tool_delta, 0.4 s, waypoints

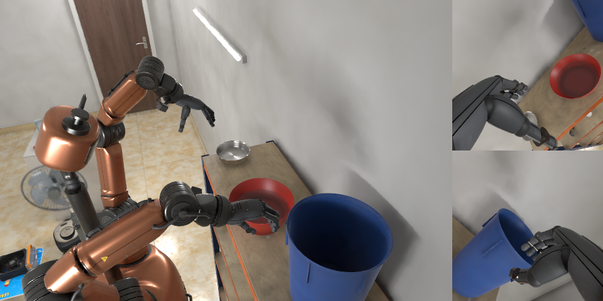R 47 590 512, 39 92 8, 90 -40 18, 33, tips 12 17 104, 18 62 105, 3 62 105, -10 62 102. L -122 538 872, 0 100 0, -96 0 -28, 81, tips 13 10 103, 18 -89 104, 3 -89 105, -11 -90 102. Camera 2393, -3 59 81, 100 6 0

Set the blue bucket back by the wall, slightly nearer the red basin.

R486537539500498501501t500500500i500500500m500500500r500500500 L500499500
